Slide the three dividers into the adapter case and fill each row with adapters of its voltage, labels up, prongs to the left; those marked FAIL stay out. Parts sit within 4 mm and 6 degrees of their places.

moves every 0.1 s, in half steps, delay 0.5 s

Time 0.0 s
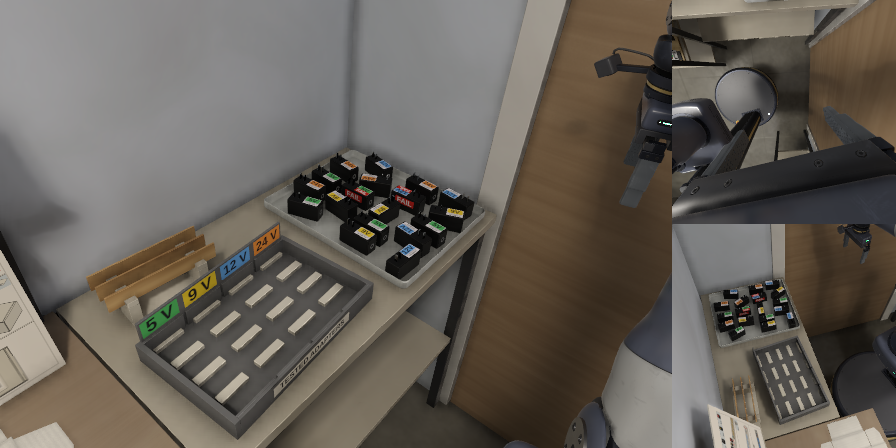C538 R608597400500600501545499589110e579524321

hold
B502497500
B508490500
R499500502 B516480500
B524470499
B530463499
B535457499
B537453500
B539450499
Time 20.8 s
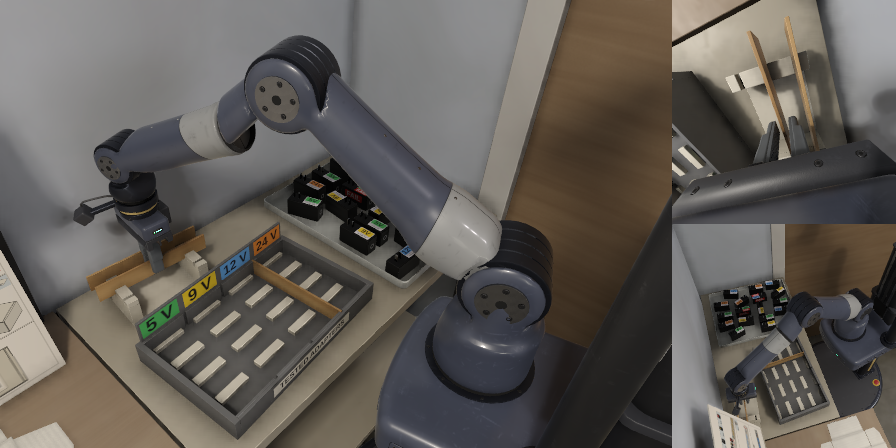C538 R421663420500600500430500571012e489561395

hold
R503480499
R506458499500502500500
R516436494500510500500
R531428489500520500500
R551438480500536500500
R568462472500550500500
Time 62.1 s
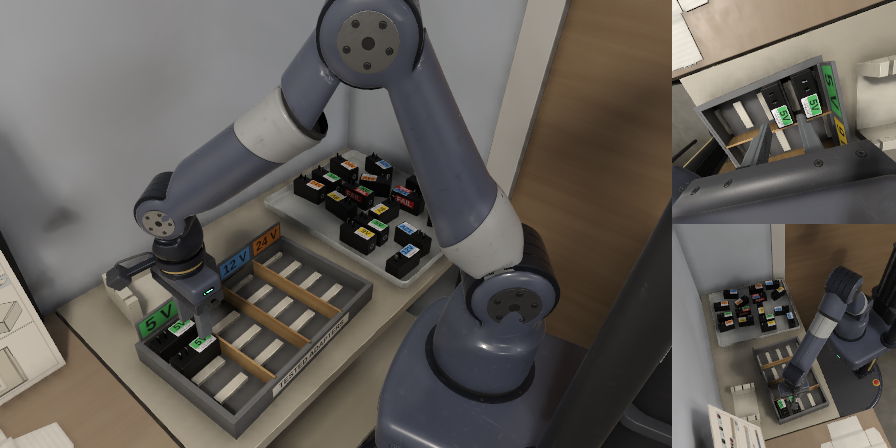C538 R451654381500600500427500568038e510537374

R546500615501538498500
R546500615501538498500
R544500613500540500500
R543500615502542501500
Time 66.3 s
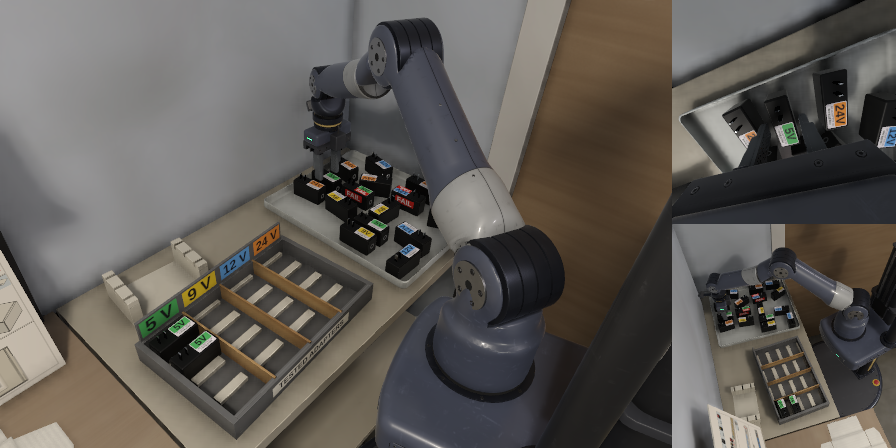C538 R500668509500600500571500571042e529567441

hold
hold
hold
hold
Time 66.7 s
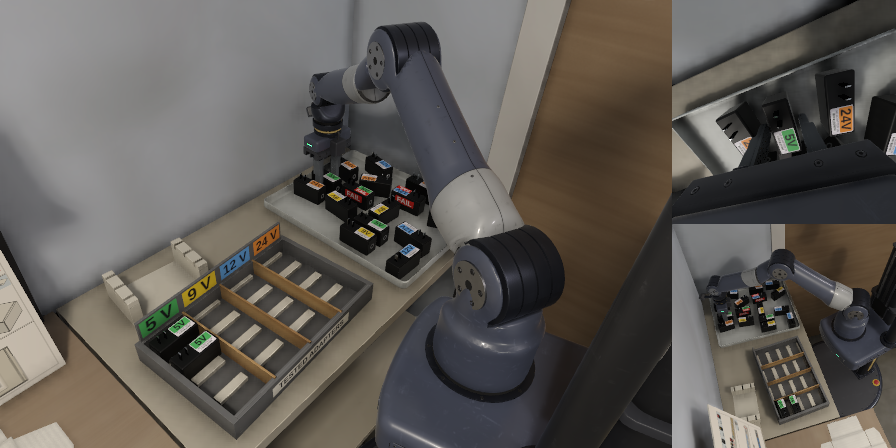C538 R500671509500600500571500571042e528569442

R502480497
R502458497
R501428498
R498410492500496500500
R493406467500482500500
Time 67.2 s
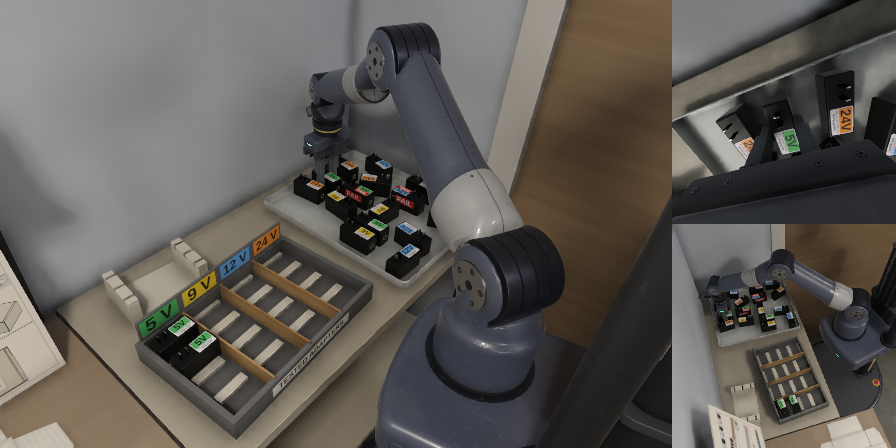C538 R500671509500600500571500571031e528569442

R485414438500470500500
R476436411500464500500
R472464392500462500500
R470486384500462500500
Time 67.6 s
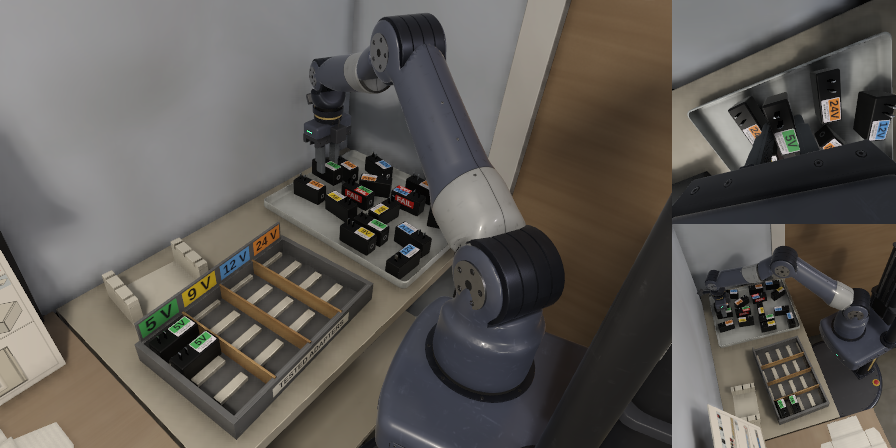C538 R500660509500600500570500571031e529565440

R468494382500460500500
R468498382497462501500
R468500382497462501500
R469500385500462500500
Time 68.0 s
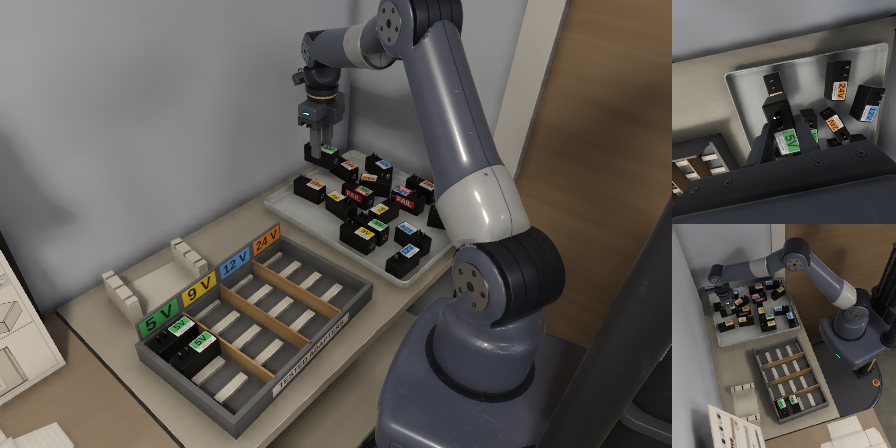C538 R496644494500600500553500585031e530551428

R470498384500462500500
R470498384498462499500
R471498386497462501500
R469498385499462502500
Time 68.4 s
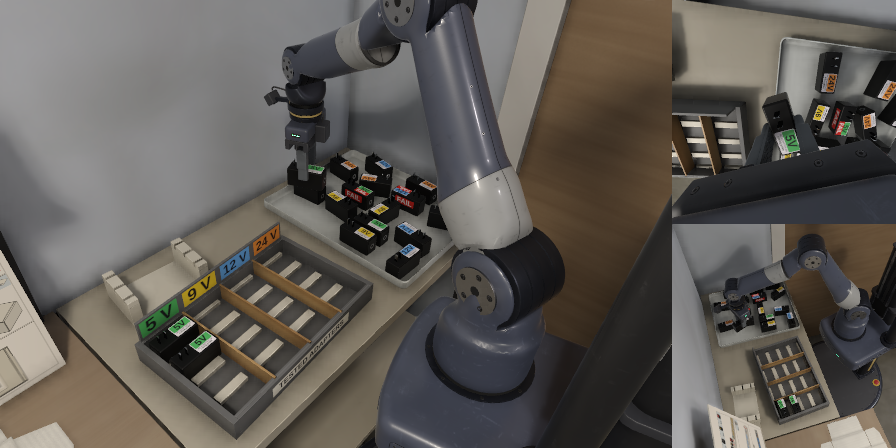C538 R488643469500600500527500596031e530539413

R467498384499462502500
R467500384498462499500
R469500385498462499500
R469498385499462502500
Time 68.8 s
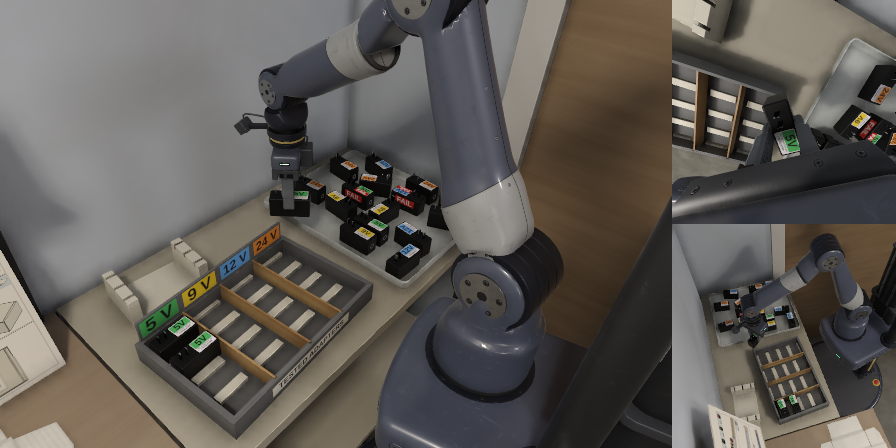C538 R482643444501600500498500600031e529533399

R469498385499462502500
R469498385497462501500
R468500387498462499500
R468502387500462500500
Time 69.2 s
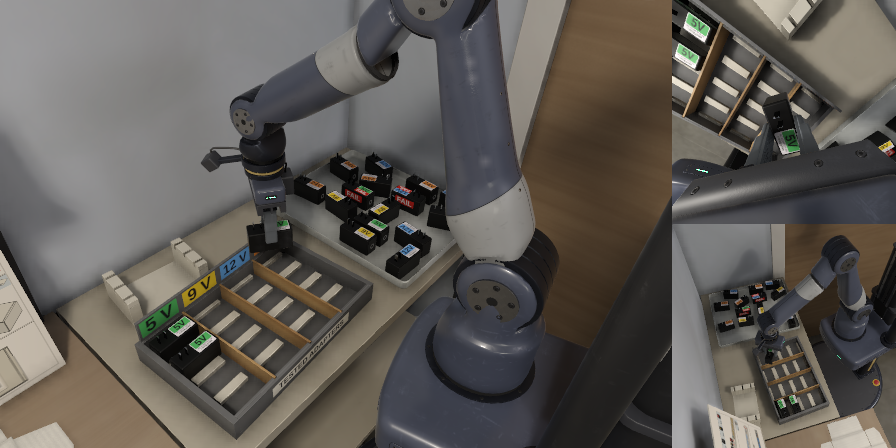C538 R474643419501600500469500595031e529530388

R468510390499464502500
R473524402497466501500
R477538421497470501500
R486546455499480502500
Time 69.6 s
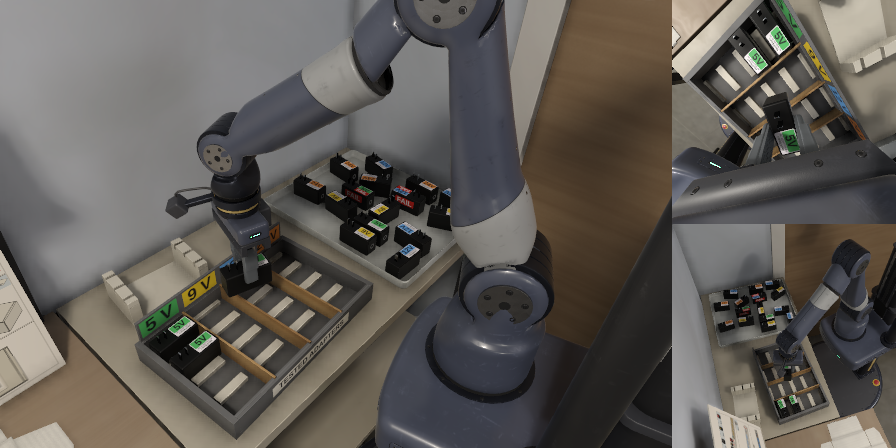C538 R467643394500600500443500582031e529528378

R494542484
R498524499
R501506503498500499500
hold
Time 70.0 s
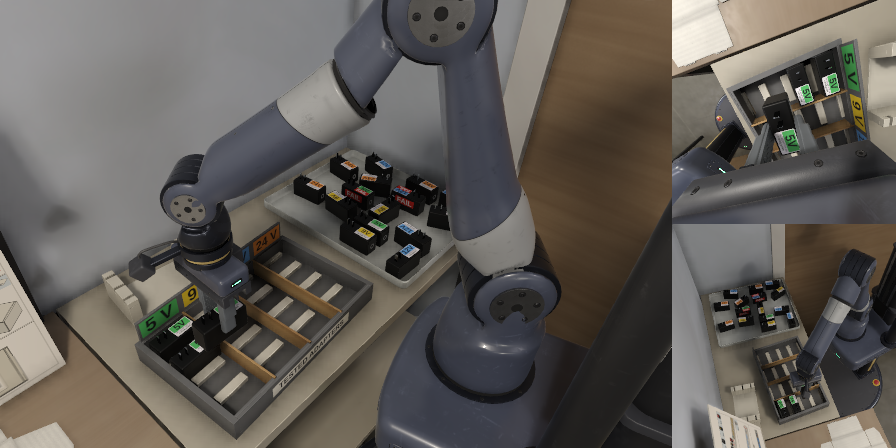C538 R461647372500600500423500564031e524530371

R502498501
hold
hold
R501500503
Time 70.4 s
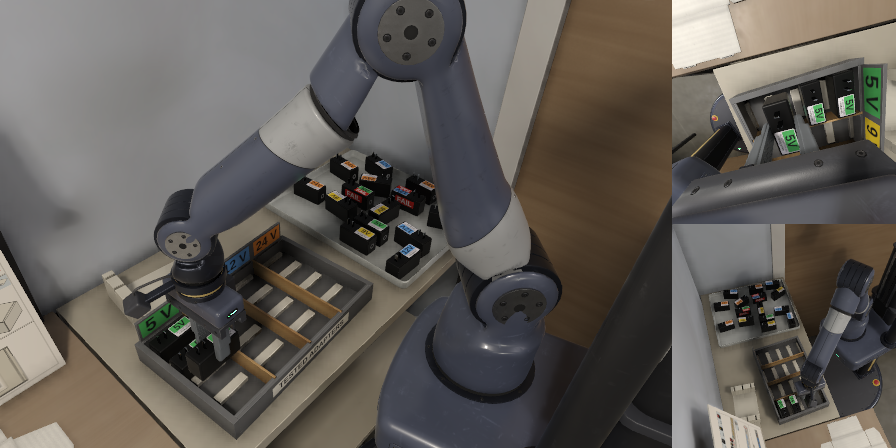C538 R460654368500600500420500560031e517533368

R502500504
hold
hold
hold
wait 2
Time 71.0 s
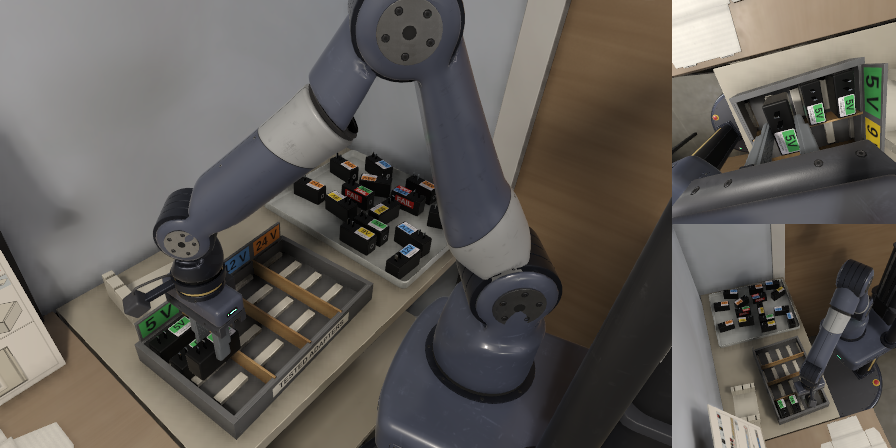C538 R460655368500600500420500560031e517533368

hold
R501512503
R501528503
R501538503
R499540502
R502542501
R502538501
R502528501
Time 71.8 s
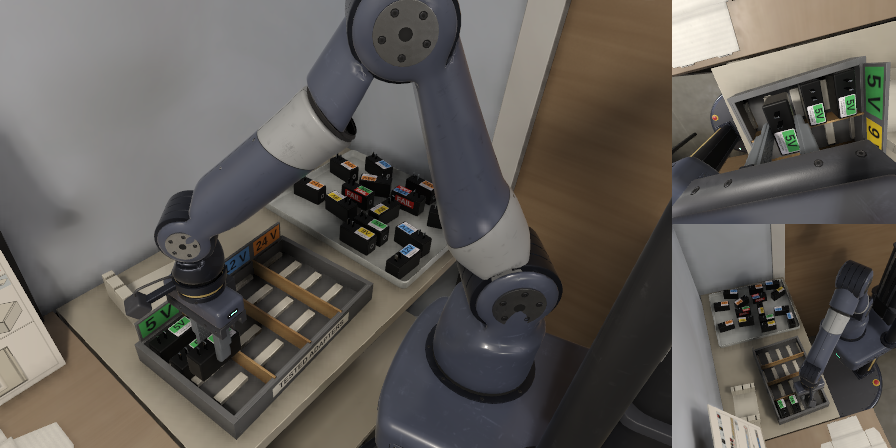C538 R460657368500600500420501560031e516534369

R502520501
R502510501
hold
hold
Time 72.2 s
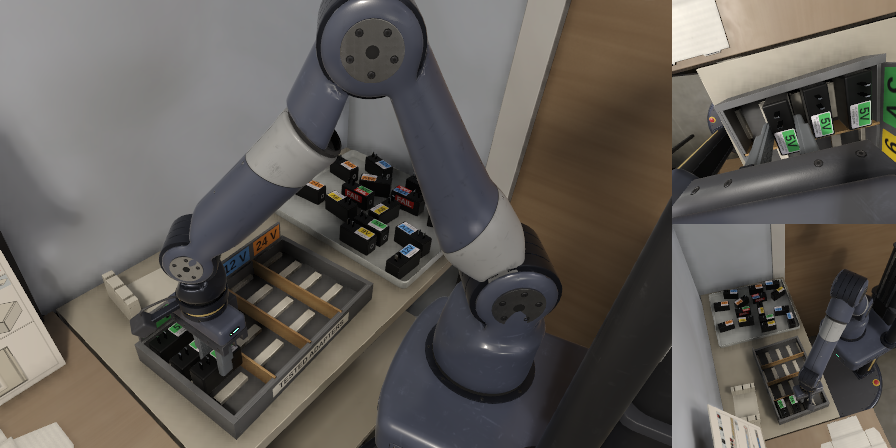C538 R460666368501600500420501560031e509538369

R502498501
hold
hold
hold
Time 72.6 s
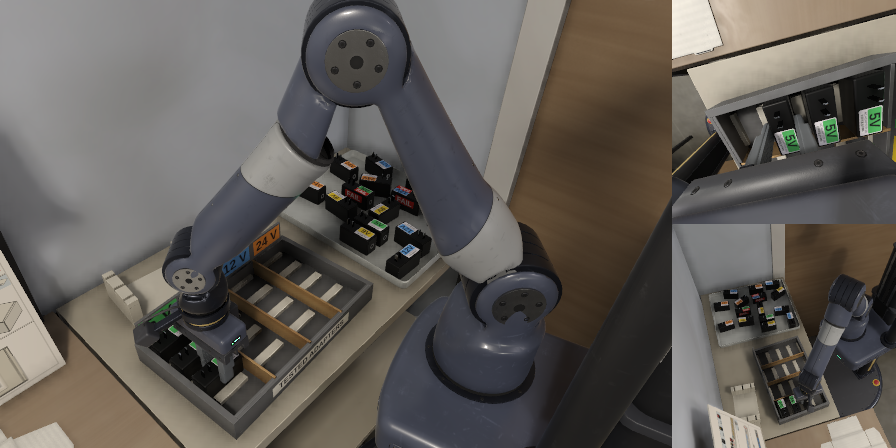C538 R460669368500600500420500560031e506540369

R502500501500500500510
R502500501500500500507
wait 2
R502492501
R502474501
R502454504502504501500
R507432514502512501500
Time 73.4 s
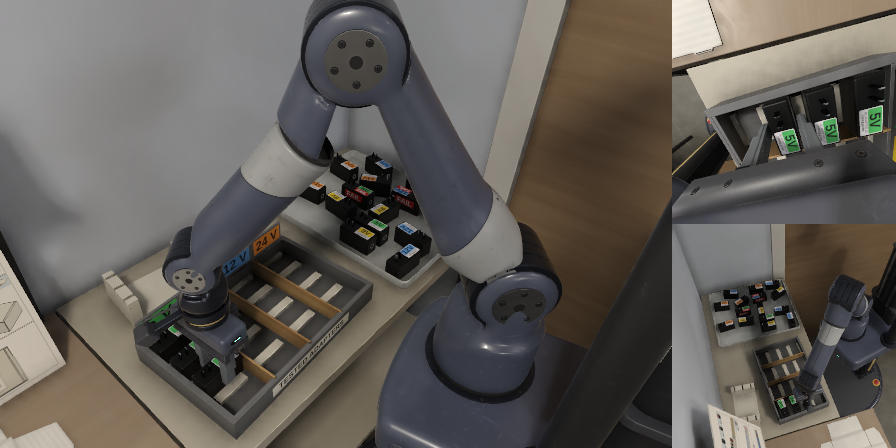C538 R460669368500600500420500560038e506540369

R516424534500522500500
R529434566500534500500
R540456590500542500504
R546476606500544500500
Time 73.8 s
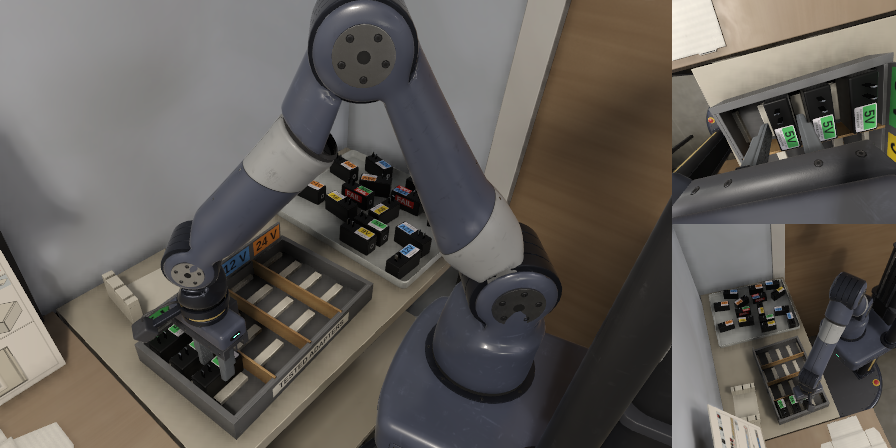C538 R460666368500600500420500560038e508539369

R547492608500544500500
R547498608500546500500
R546500610501546498500
R548500611501544498500
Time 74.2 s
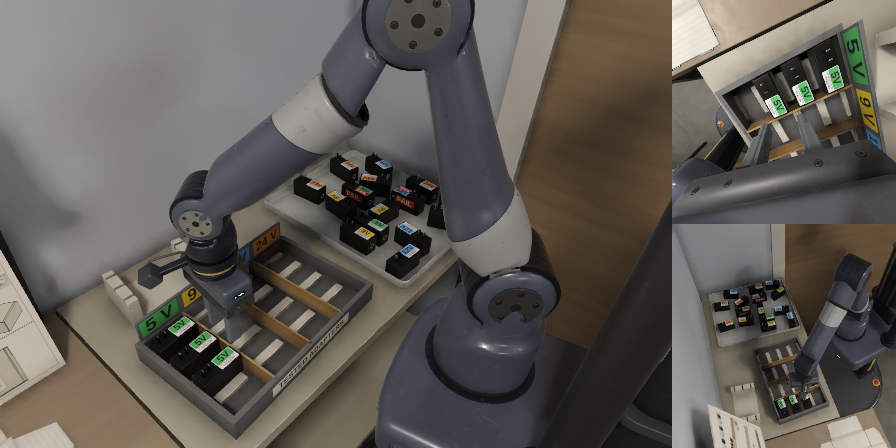C538 R464652378500600500433500575038e520532372

R546500610500544500500
R546500610502546501500
R547502613503546499500
R547502608501544498500
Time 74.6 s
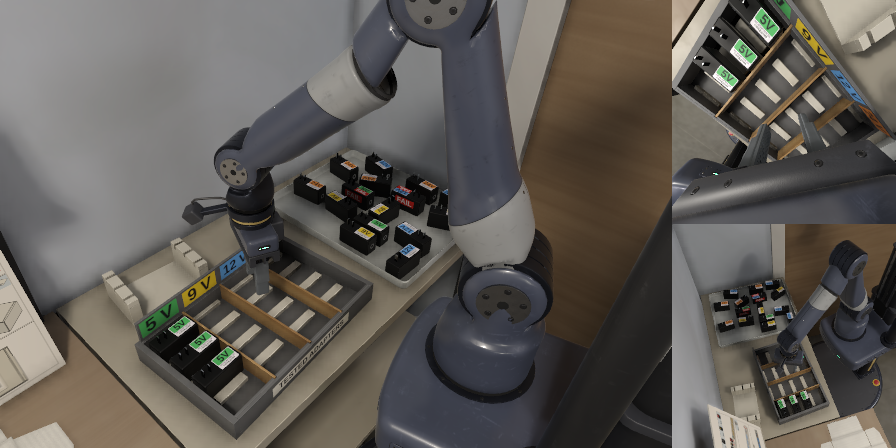C538 R474650401500600499462500593042e527529380

R547500608501544498500
R548500611503546499500
R548500611503546499500
R545500607500544500500
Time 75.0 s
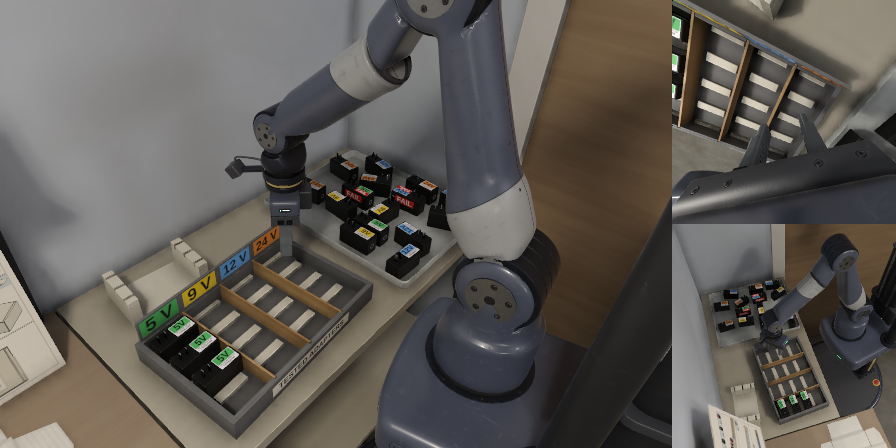C538 R484650425499600499495501600042e531530389

R545502607500544500500
R547508608501544498500
R543516603501544498500
R536532585503540499500
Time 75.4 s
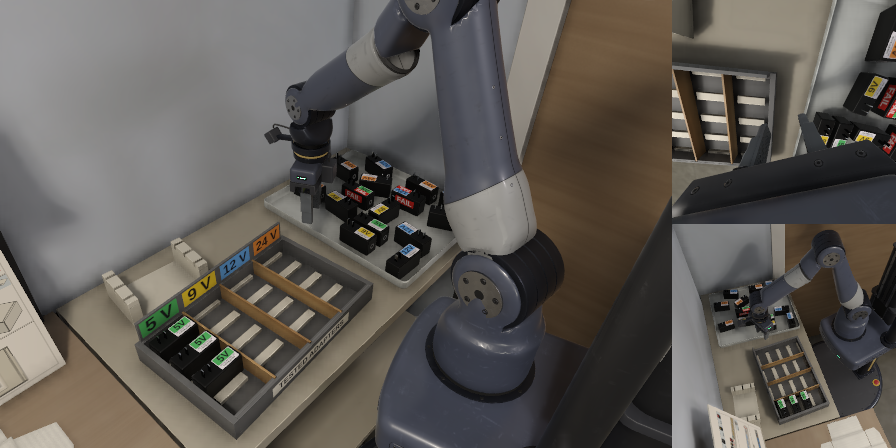C538 R494650449500600500529500596042e533532400

R528542563503532499500
R515544533500518500500
R504536509500508500500
R500518500
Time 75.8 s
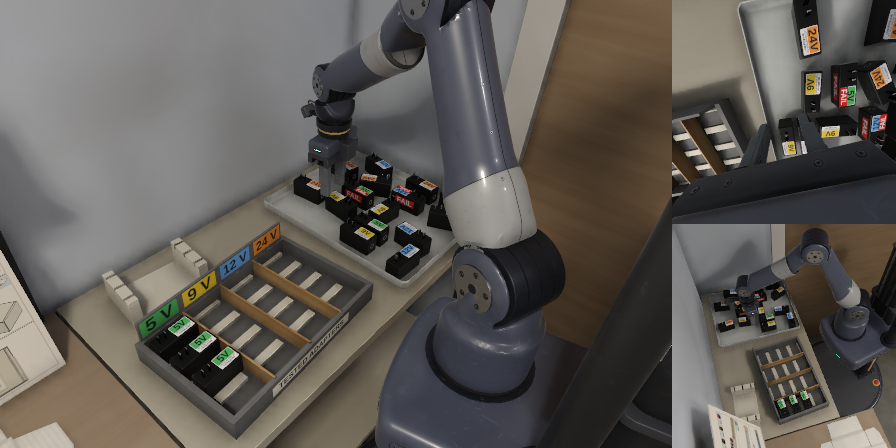C538 R504651472500600499558501581042e535538413

hold
hold
hold
hold
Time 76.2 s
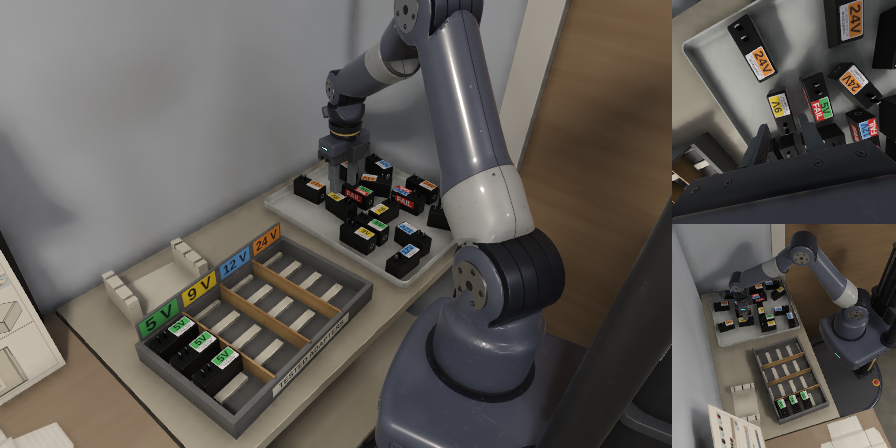C538 R509660483500600499573501568042e535545424

R499500497
hold
hold
hold
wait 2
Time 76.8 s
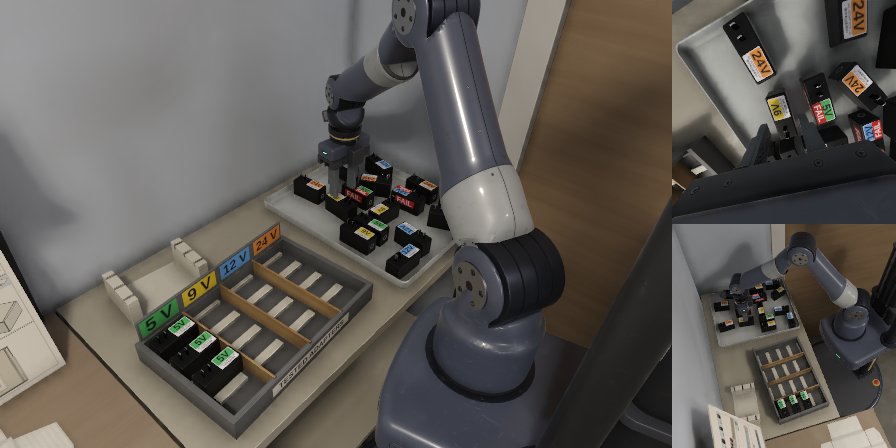C538 R509661483500600500574500568042e535546425

hold
R501516498
R499532497
R499534497
R501524498
R501514498
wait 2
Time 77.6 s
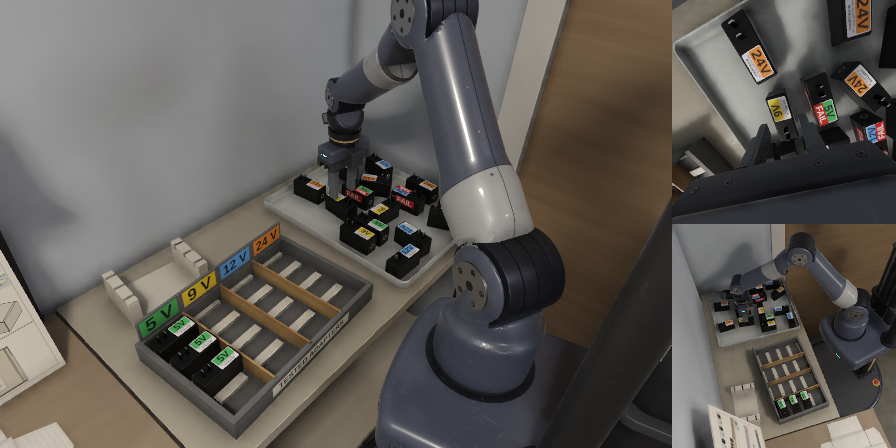C538 R509663483500600500574500568042e534547426

R500498500500500500480
hold
hold
hold
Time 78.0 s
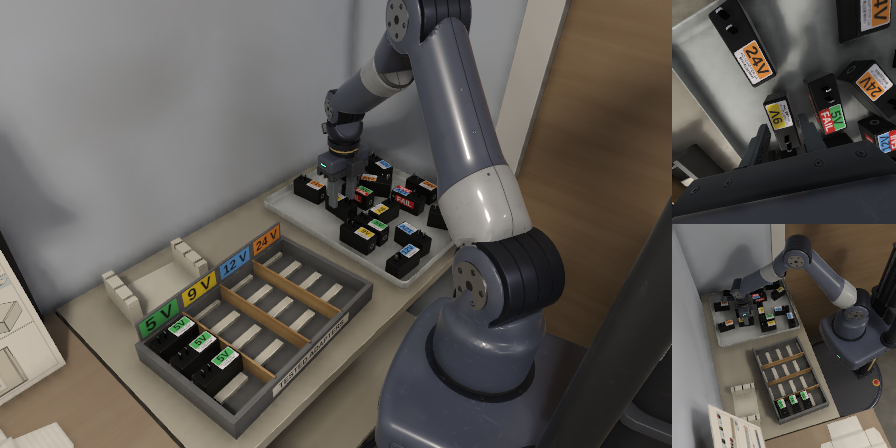C538 R509668483500600500574500568042e533550428

hold
hold
R501478498
R501454498
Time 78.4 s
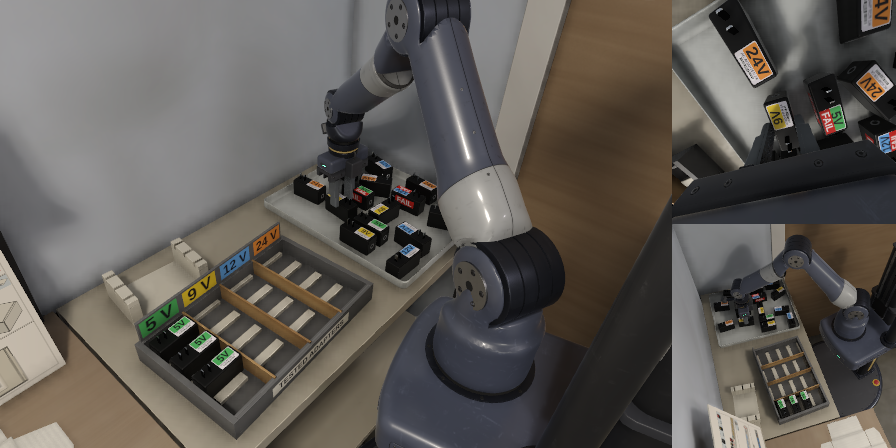C538 R509668483500600499574500568032e533550428

R502426497502502501500
R496408491500508500500
R478404467500522500500
R459414441500536500500
R446444418500544500500
R436472402500546500500
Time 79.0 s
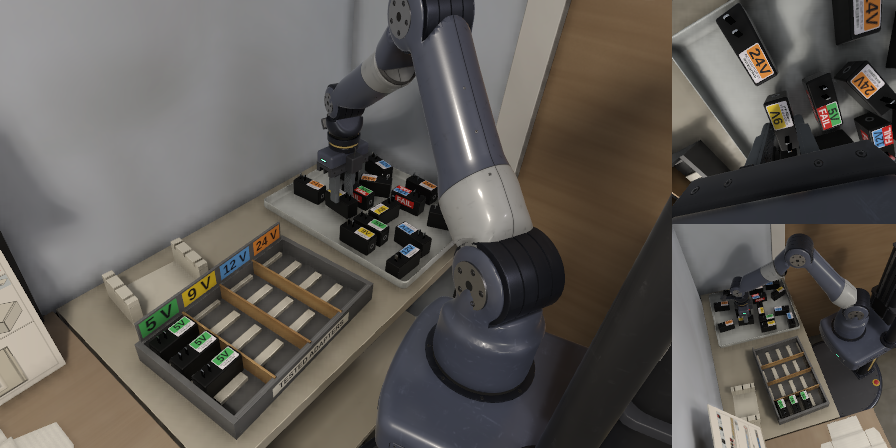C538 R509664483500600500574500568031e534547426

R433490398500546500500
R431496397500546500500
R431500399500546500500
R430500398499546502500
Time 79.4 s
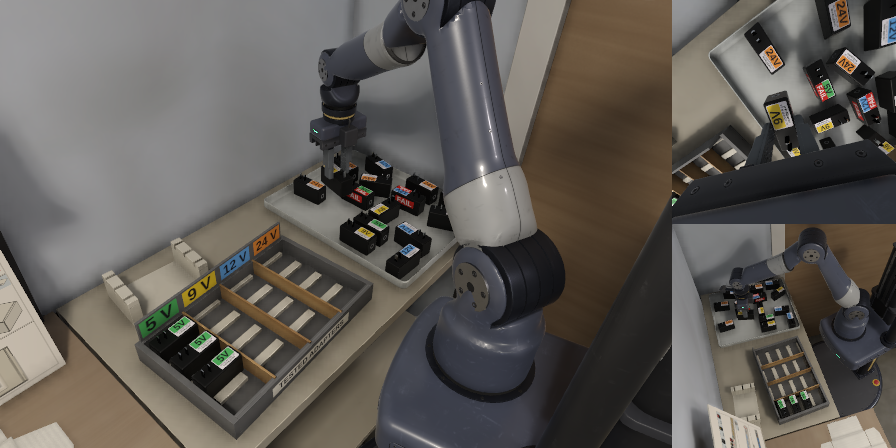C538 R504645476500600500583500555031e536538414

R431500397499546502500
R431500397500546500500
R431500399500546500500
R431500399499546502500
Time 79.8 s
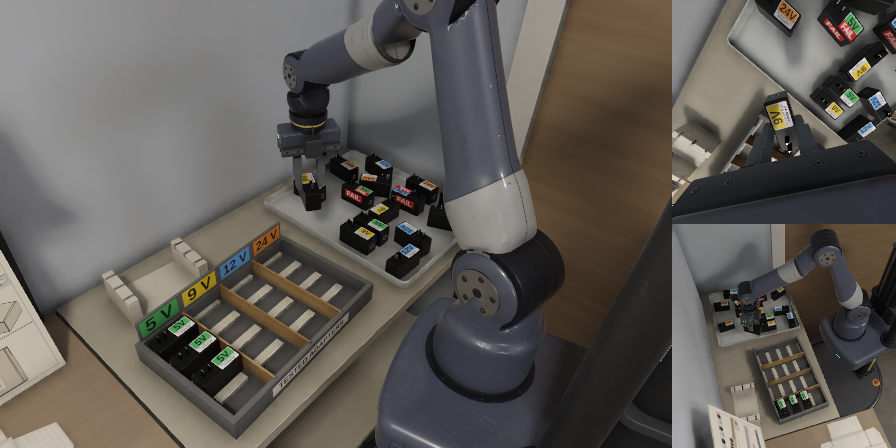C538 R489641455500600501597500524031e533533402

R431502397499546502500
R433508400499546502500
R438524411500542500500
R451540428500536500500
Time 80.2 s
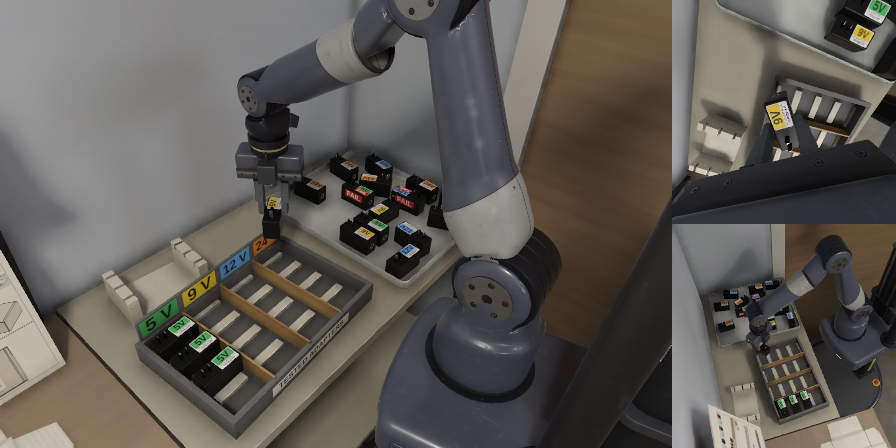C538 R474641433500600501599500489031e528531392

R472546458499524502500
R490542486499512502500
R500526500
hold
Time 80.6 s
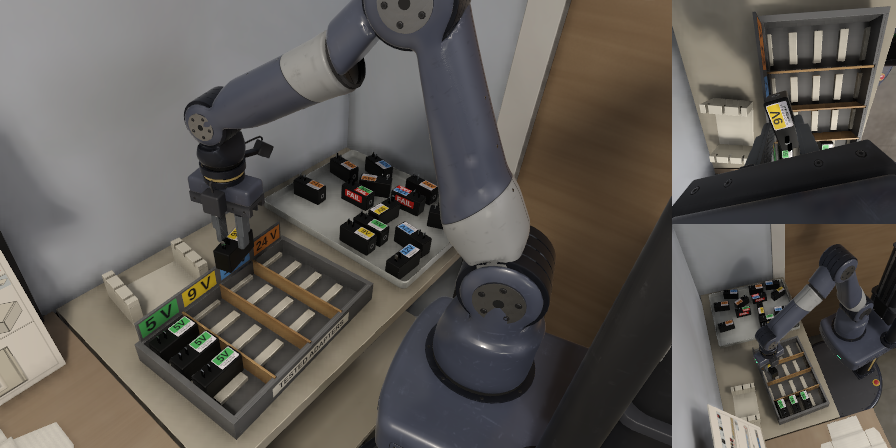C538 R459642411500600500590500457031e521532385

hold
hold
hold
hold
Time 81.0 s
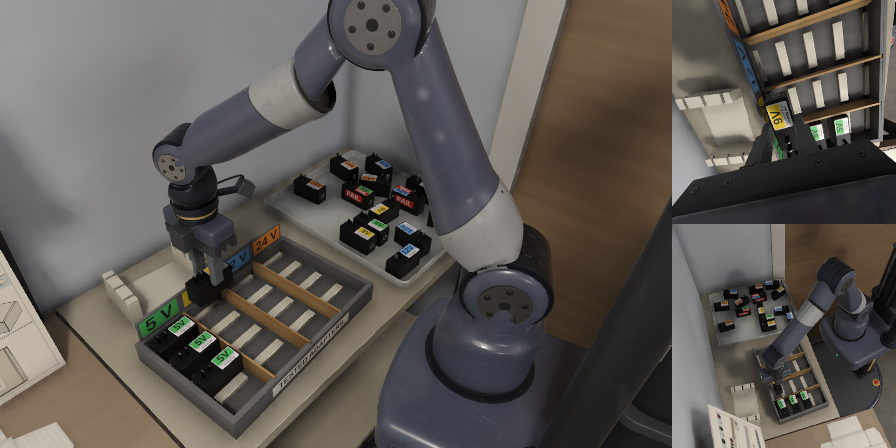C538 R452651401500600500580500441031e513537383

hold
R503498502
hold
hold
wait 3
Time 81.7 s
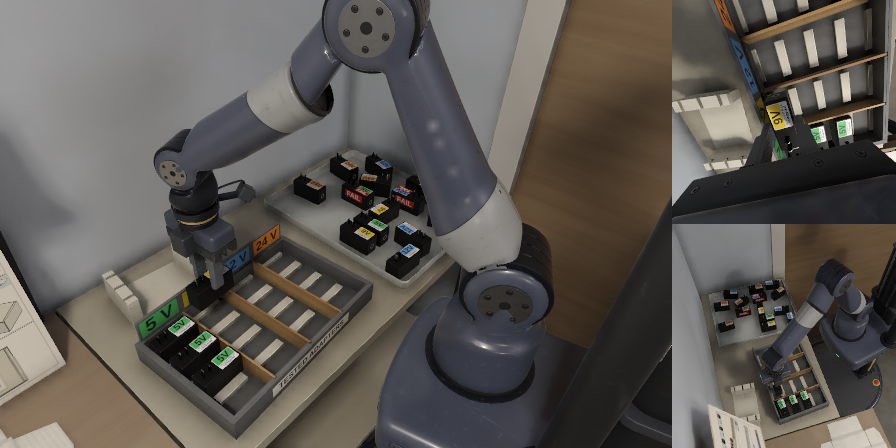C538 R452652401500600500580500440031e512537383

hold
R500514500
R498528499
R501538498
R503542499
R502542501
R500538500
R502530501
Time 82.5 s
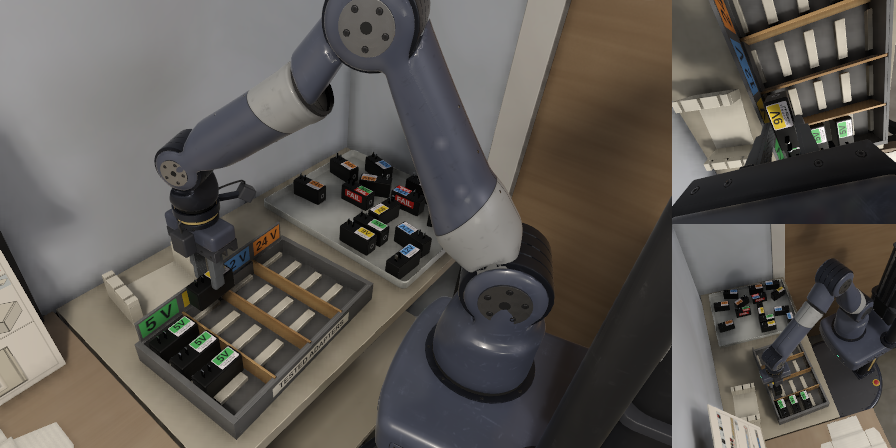C538 R452653401500600500580500440031e512538383

R502520501
R502510501
hold
hold
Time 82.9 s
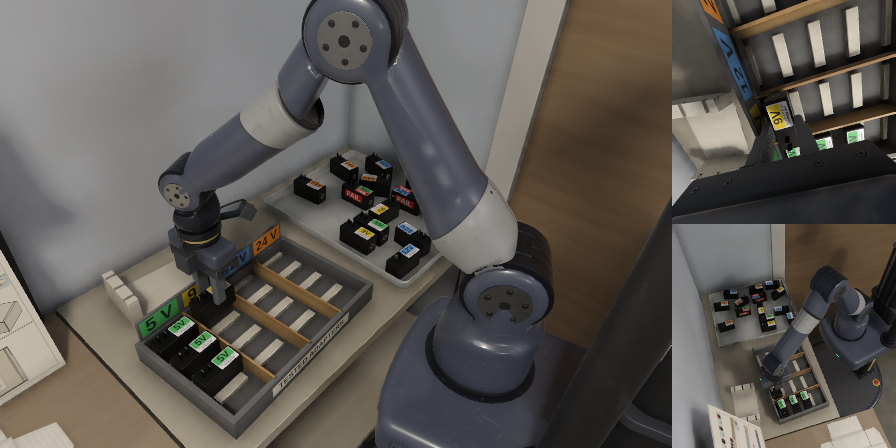C538 R452662401501600500580500440031e506541385

R502498501
hold
hold
hold
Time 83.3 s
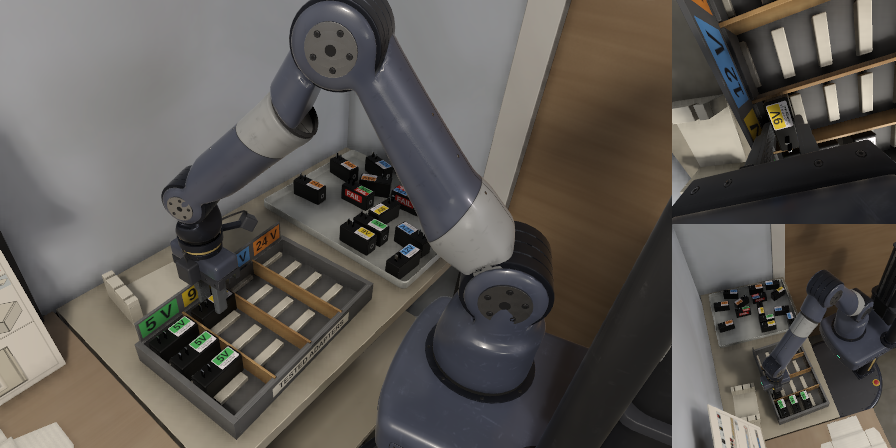C538 R452667401500600500580500440031e504544385

R501500498500500500510
R501500498500500500504
R499492502
R496476502
R503456502
R511432509
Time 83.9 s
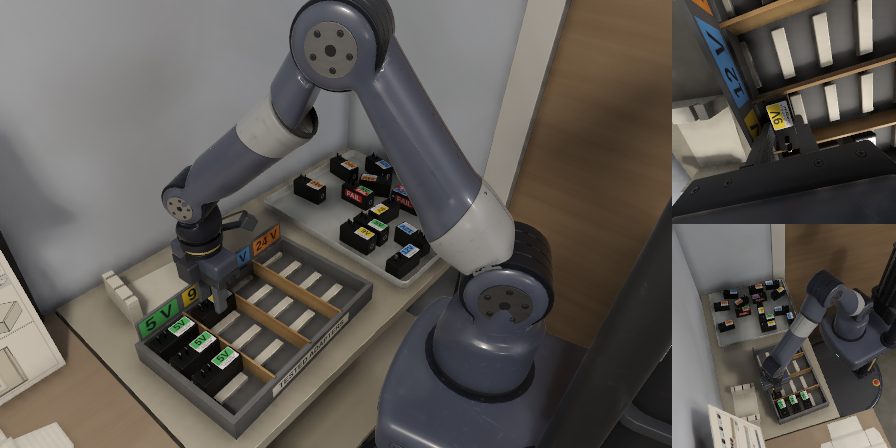C538 R452667401500600500580500440031e504544385

R527428524500502500500
R553446551
R577466573500504500507
R586484581500504500500
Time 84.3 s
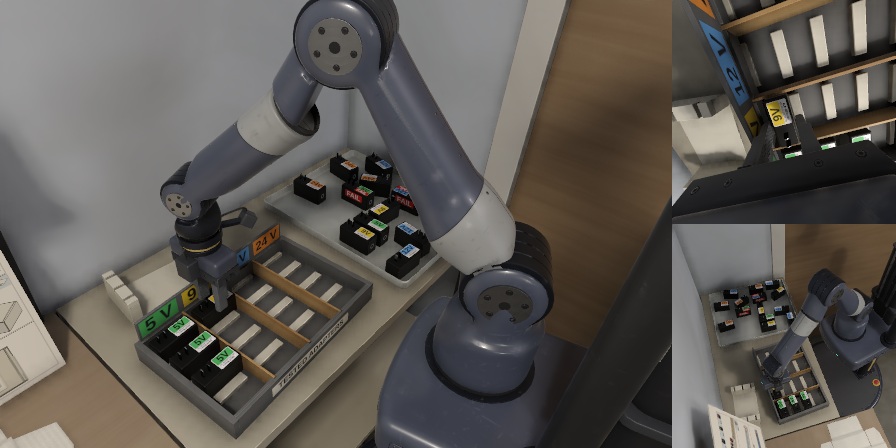C538 R452664401500600500580500440035e505543385

R586494581500504500500
R588498582500504500500
R588498582500504500500
R588500582501504498500
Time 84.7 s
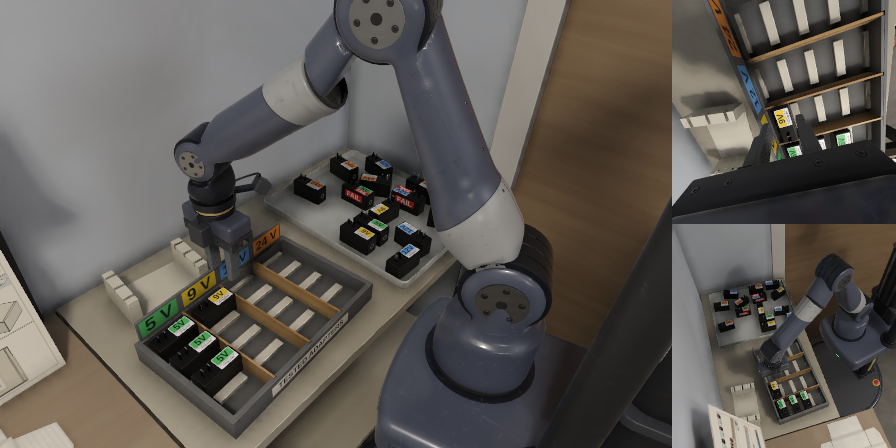C538 R459651409500600500580500439035e515536385

R586500581501504498500
R588500582501504498500
R586500581500504500500
R586500581500504500500
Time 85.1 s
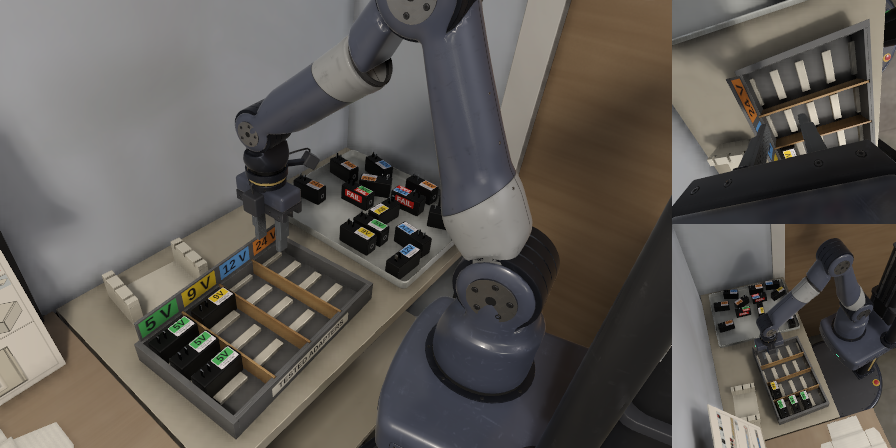C538 R478650426499600500578500437042e526532391

R588500582501506498500
R586500581
R584502580501504498500
R584506580500504500500
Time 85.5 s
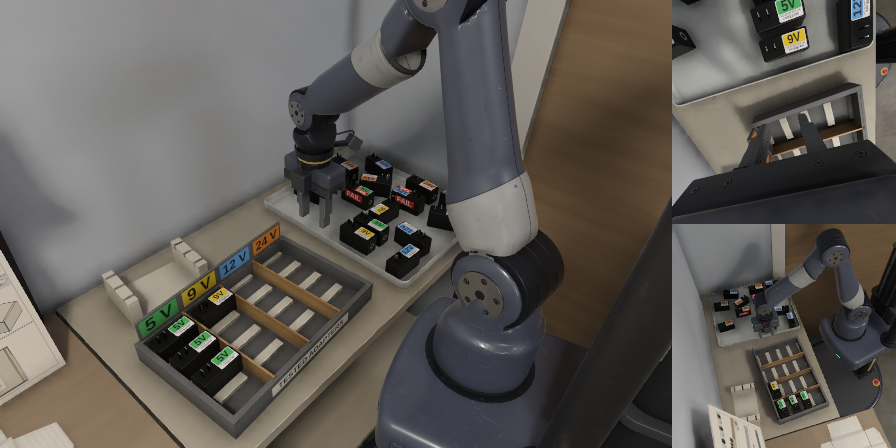C538 R497650443500600500576500435042e534531397

R581516578500504500500
R570530566503504499500
R550542548
R526544526501502498500
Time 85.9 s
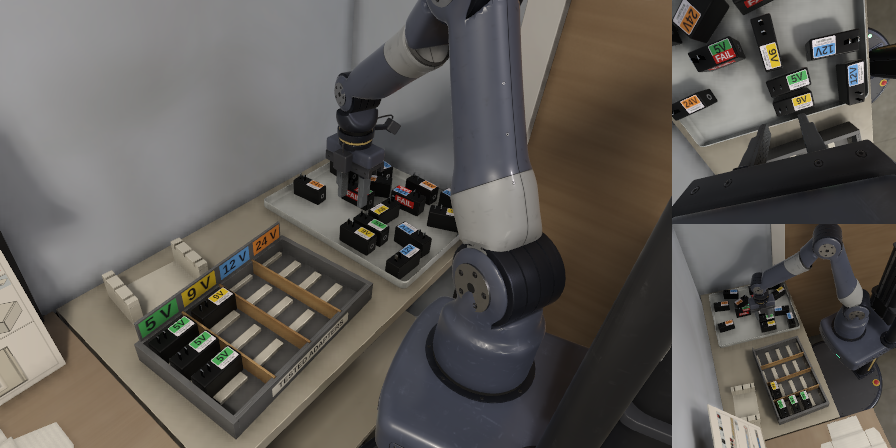C538 R515650461500600500573500432042e541532405

R509534508
R500518500
hold
hold
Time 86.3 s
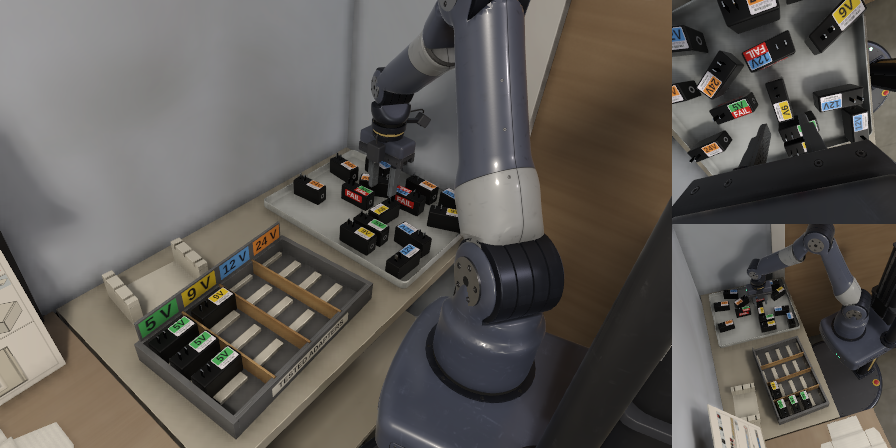C538 R531655476500600500571500430042e547536416

R500498500
hold
hold
hold
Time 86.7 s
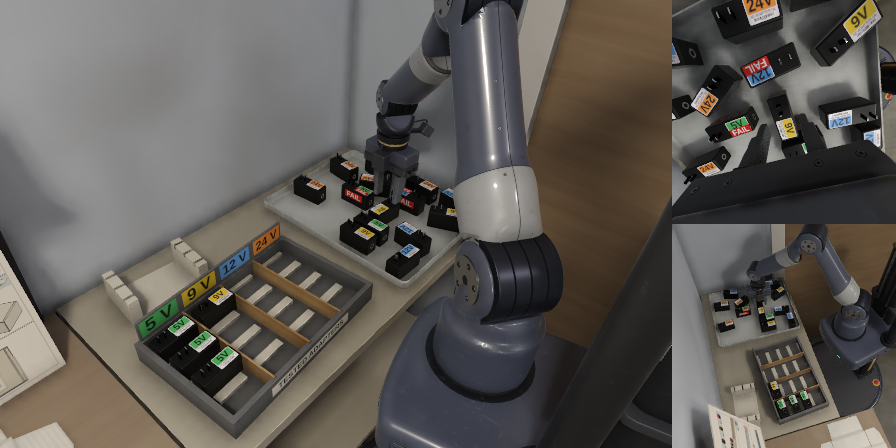C538 R534661478500600500571500429042e547540422

hold
hold
hold
R499500497
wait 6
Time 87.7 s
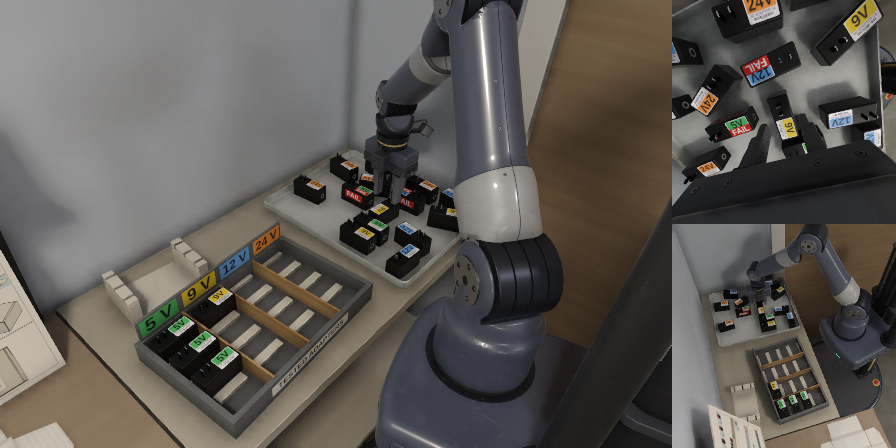C538 R533661478500600500571500429042e547540422

R498512499
R498526499
R499536497
R499538497
R500530500
R500520500
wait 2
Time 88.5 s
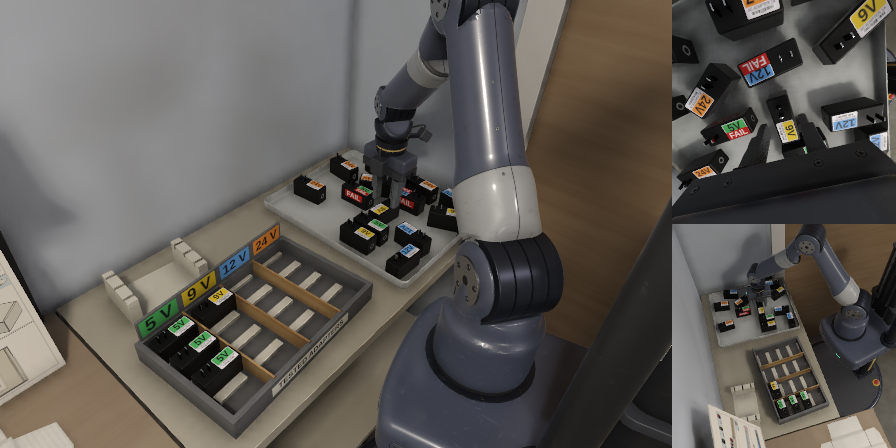C538 R533664478500600500571500429042e546542423

hold
R501500498500500500480
hold
hold
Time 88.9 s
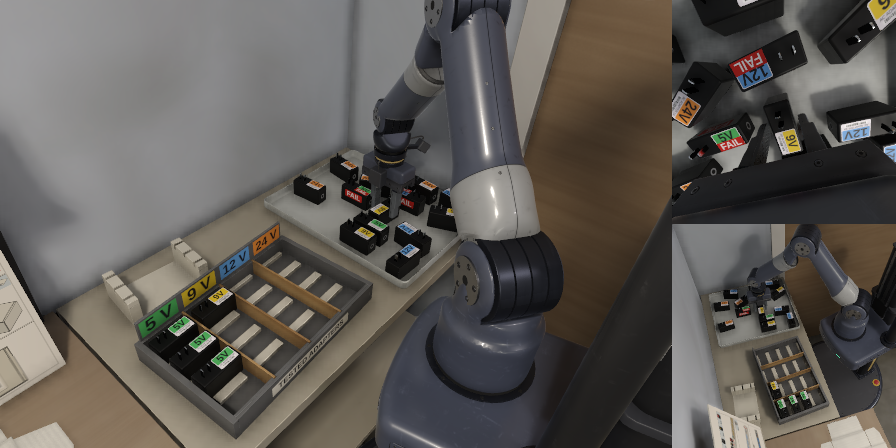C538 R533670478500600500571500429042e545545427

hold
hold
hold
hold
hold
